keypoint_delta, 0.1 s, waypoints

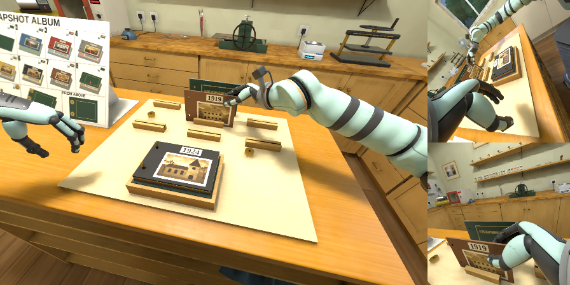R 54 230 451, -80 57 19, 22 -2 98, 15, tips 13 24 104, 20 51 105, 5 53 105. L -281 234 229, 0 100 0, -91 0 -41, 36, tips 13 -15 104, 20 -63 105, 6 -64 105. Base. Head -10 23. Camera 336, 4 66 75, 100 -6 0

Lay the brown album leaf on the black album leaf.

R498506500502500507499500494t500502500i500495500m500496500 L500500500504500502496500498t500501500i500500500m500500500 B500500500 E504500
